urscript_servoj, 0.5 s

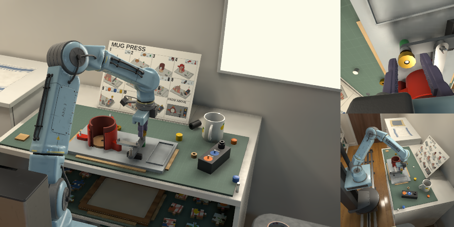R joints -14 32 -42 99 6 69 35, 542 -135 950, 1 0 -100, -100 3 -1, 35. Torso joints 442. Base. Camera -823 -572 1762, 86 22 -46, 27 -96 5
servoj([-0.2358, 0.5580, -0.7370, 1.7317, 0.1102, 1.1958, 0.6102])
rq_move(129)
set_torso([0.442])
set_base([0.000, 0.000, 0.0000])

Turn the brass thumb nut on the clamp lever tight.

servoj([-0.0621, 0.4632, -0.4304, 1.7800, -0.0570, 1.1135, -0.3227])
set_base([0.000, 0.000, 0.0001])
